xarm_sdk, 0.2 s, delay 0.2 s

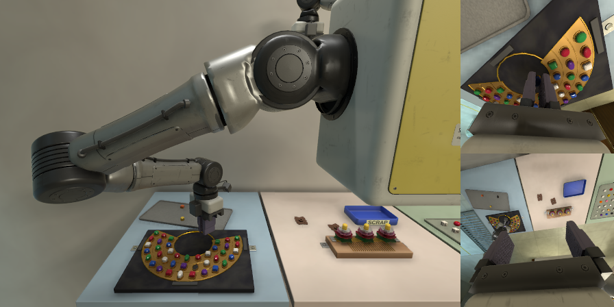R 525 45 569, 0 0 -100, 0 -100 0, 94. L 288 372 67, 1 0 -100, -74 -67 0, 11. Camera -340 317 456, 97 -2 -25, -2 -100 1
right.set_servo_cartesian([525.3, 45.5, 569.1, -180.0, 0.0, 0.0])
right.set_gripper_position(850)
left.set_servo_cartesian([288.0, 371.6, 66.7, -179.7, -0.3, -47.6])
left.set_gripper_position(95)

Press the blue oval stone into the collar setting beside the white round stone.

right.set_servo_cartesian([525.2, 45.6, 569.0, -180.0, 0.0, 0.0])
left.set_servo_cartesian([240.0, 381.6, 66.3, -179.9, 0.1, -30.5])
left.set_gripper_position(0)
